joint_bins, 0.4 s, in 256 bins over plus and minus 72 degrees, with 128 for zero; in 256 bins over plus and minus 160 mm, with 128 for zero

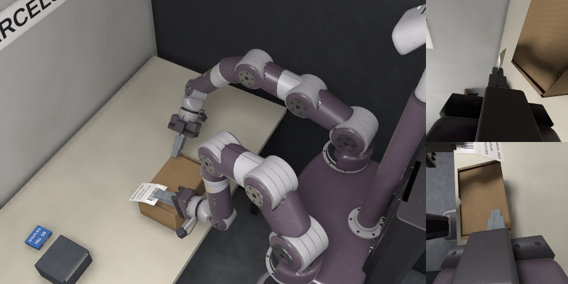R joints 3 71 -1 70 -128 -57 50, 573 -66 142, -1 66 -75, 100 1 0, 0. L joints -18 40 54 96 18 -85 -87, 513 115 170, 97 1 -25, -25 0 -97, 0. Torso joints 780. Base. Camera -23 728 1395, 32 -55 -77, -87 -49 0

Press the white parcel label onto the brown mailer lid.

128 128 128 128 128 128 128 1 95 133 124 121 160 135 129 1 128 128 128 128
